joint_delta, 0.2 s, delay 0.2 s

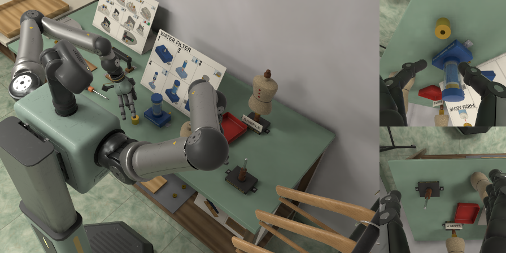R joints 3 133 14 137 -64 39 61, 345 -339 303, 0 1 -100, 0 100 1, 126, tips 0 -75 145, 23 74 147, 0 74 147, -23 74 147. L joints 105 52 -110 126 -59 -3 17, 473 152 129, 19 -28 -94, 82 57 0, 47, tips 0 33 145, 23 -103 129, 0 -32 147, -23 -101 131. Torso joints 714. Base. Camera -399 -777 1381, 55 38 -74, 61 -79 4

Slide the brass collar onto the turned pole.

R501500500500499501499500i500500500 L402488467458573416434501t500500500i500501500m500500500r500498498 B500500500
